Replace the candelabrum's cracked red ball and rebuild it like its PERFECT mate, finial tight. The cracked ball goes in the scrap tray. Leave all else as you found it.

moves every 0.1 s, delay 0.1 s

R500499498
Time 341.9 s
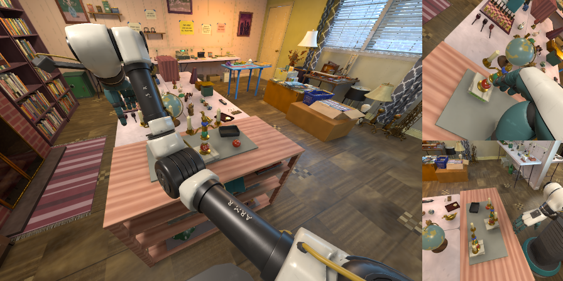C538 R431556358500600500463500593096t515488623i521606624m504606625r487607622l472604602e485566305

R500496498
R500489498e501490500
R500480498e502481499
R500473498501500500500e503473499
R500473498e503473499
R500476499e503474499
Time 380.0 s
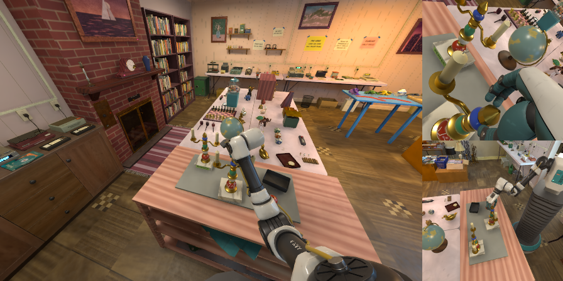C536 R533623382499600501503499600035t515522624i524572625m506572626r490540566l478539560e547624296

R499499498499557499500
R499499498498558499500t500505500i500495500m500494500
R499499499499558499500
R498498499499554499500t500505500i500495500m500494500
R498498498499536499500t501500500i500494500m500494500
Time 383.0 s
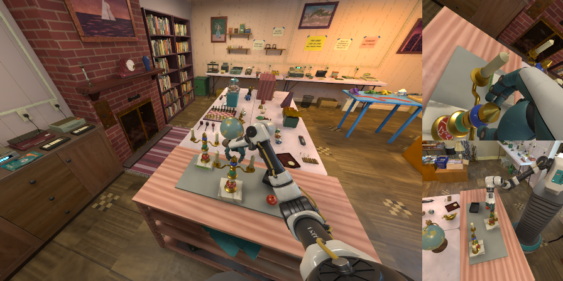C536 R532623382501600500417501555036t515521625i523572625m506572626r490540562l479539558e570610304

R498499500501555500500r500500502l500500501
R499499500501554500500r500500502
R500499499500554500500
R500499499499555500500r500501501
R499499498499555499500r500501501
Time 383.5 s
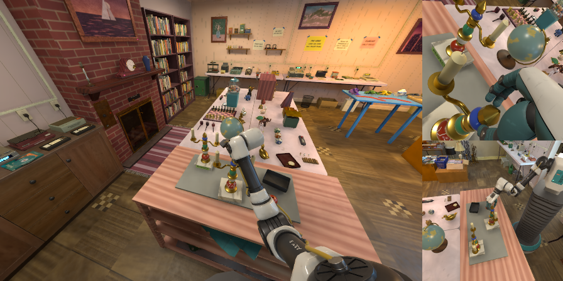C536 R533622382499600501505499600035t515522625i523572625m507572626r490540565l479539560e547623297

R499499498499557499500
R498499498499557499500t500505500i500495500m500494500
R499499498499558499500
R499499498499554499500t500505500i500495500m500494500
R499498499499535499500t501500500i500495500m500494500
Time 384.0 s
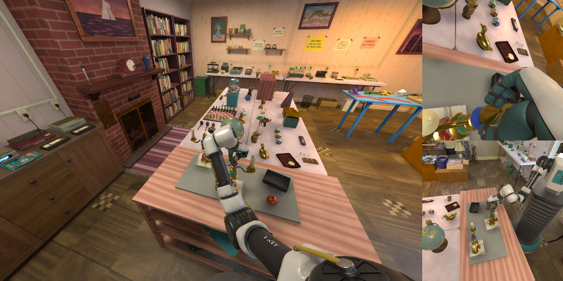C536 R533623382499600501585500552027t514524625i523567625m507566626r490540566l479539560e524617302

Rt501500500i500495500m500494500
Ri500495500m500496500
R499498498499494500500i500495500m500500499
R498498498499475500500i500495500
R498499498500455500500t500504500i500499500m499497499
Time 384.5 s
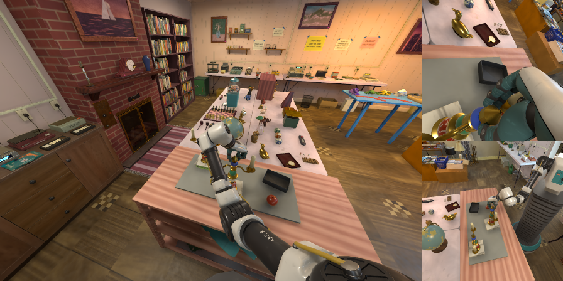C536 R533623382500600500588500547024t515524625i524561626m507564626r490540566l479539560e523615303

R498499498500444500500t500510498i499497498m499493498r500500499l500500499
R499498498500441500500t500515496i499494497m499490497r500500497l501500497
R499498498500443500500t500518495i499491497m500490496
R499498499501445500500t500517495r500500497
R499498499501446500500r500500497l501500497
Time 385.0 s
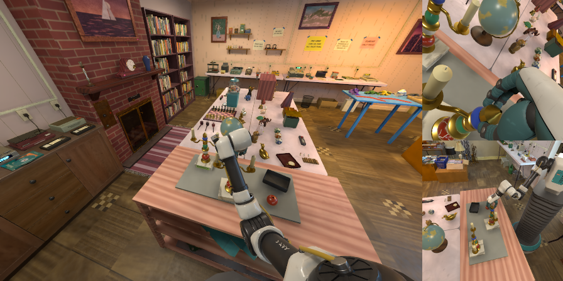C536 R533623382500600500516500599020t516526625i524561625m506562626r490540563l479539557e539623297

R499498498500446501500
R500498498499445501500i498493498m499492497r500500497
R500498499499445501500t499517496r500500497l500500498
R500498499500444501500
R500498499500443501500
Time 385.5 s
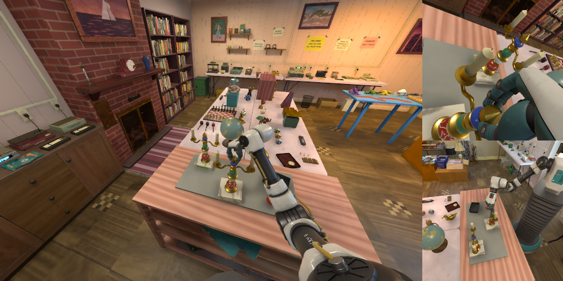C536 R532623382501600499429501571020t517526625i523561625m506562625r491540559l479539554e567616300

R501498500500442501500t498517495i499492497m500492497r499501498l500501499
R500498500500442500500
R500497500500456501500
R500495501500477501500t497516496r500501499l500501499
R500494501
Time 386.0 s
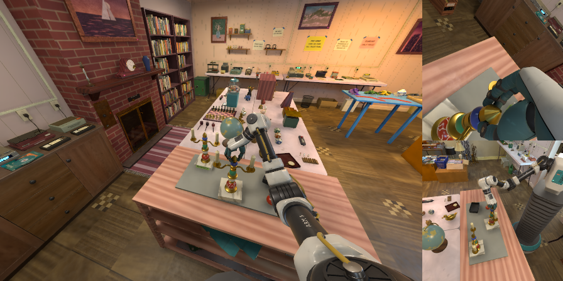C536 R532623381500600500400500491020t517526625i524561625m506562626r490541557l479540552e563604313

hold
Rr500502499l500501499
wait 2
Rt497511497i499494498m500494498
Rt499503499i500498499m500498499r500499500
Rt500499500i500501500m500501500
Rt500497500i500503500m500503500
